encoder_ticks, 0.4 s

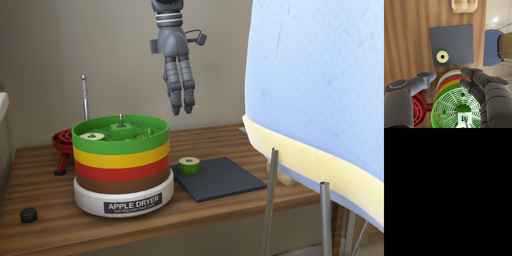R joints 107 15 -115 110 -70 10 16, 653 13 206, -3 -8 -100, -98 22 1, 55, tips 0 -39 177, 15 38 178, -15 38 178. Torso joints 768. Base. Camera -141 389 400, 85 -44 -28, -46 -89 0
3263,2215,735,3303,1254,2158,2226,55,0,-39,177,15,38,178,-15,38,178,768,0,0,2048

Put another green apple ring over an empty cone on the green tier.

3192,2220,683,3248,1273,2108,2257,55,0,-39,177,15,37,178,-15,37,178,769,0,0,2048
